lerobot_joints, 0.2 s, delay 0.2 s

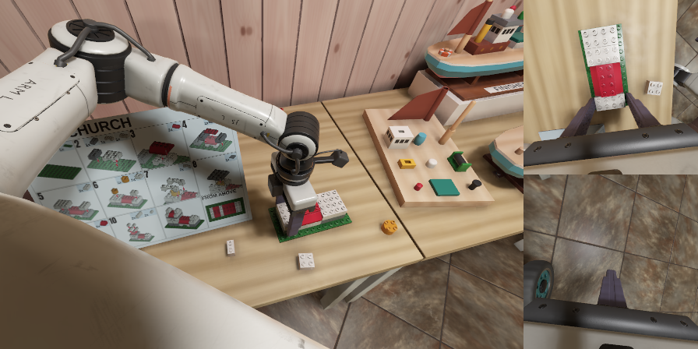R joints -17 9 10 28 -85 -3 -100, 73 -423 333, 19 -27 -94, -5 -96 26, 0. L joints 86 28 -109 101 -98 71 27, 422 99 777, 0 0 -100, -75 -66 0, 73. Torso joints 343. Base. Head 25 52. Camera 138 32 1304, 56 26 -79, 42 -91 0
{"right_j1.pos": -16.5, "right_j2.pos": 8.8, "right_j3.pos": 9.8, "right_j4.pos": 28.2, "right_j5.pos": -85.1, "right_j6.pos": -3.1, "right_j7.pos": -99.6, "right_grip.pos": 0, "left_j1.pos": 85.5, "left_j2.pos": 27.5, "left_j3.pos": -108.5, "left_j4.pos": 100.8, "left_j5.pos": -97.9, "left_j6.pos": 70.6, "left_j7.pos": 26.6, "left_grip.pos": 57, "t1.pos": 342.5, "forward.pos": 0.0, "left.pos": 0.0, "turn_left.pos": 0.0, "pan.pos": 25.1, "tilt.pos": 52.0}

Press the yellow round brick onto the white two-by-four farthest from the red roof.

{"right_j1.pos": -16.5, "right_j2.pos": 8.8, "right_j3.pos": 9.8, "right_j4.pos": 28.2, "right_j5.pos": -85.2, "right_j6.pos": -3.1, "right_j7.pos": -99.5, "right_grip.pos": 0, "left_j1.pos": 86.2, "left_j2.pos": 27.9, "left_j3.pos": -108.1, "left_j4.pos": 101.5, "left_j5.pos": -97.4, "left_j6.pos": 71.2, "left_j7.pos": 26.7, "left_grip.pos": 57, "t1.pos": 342.9, "forward.pos": -0.1, "left.pos": 0.0, "turn_left.pos": 0.0, "pan.pos": 25.0, "tilt.pos": 52.0}
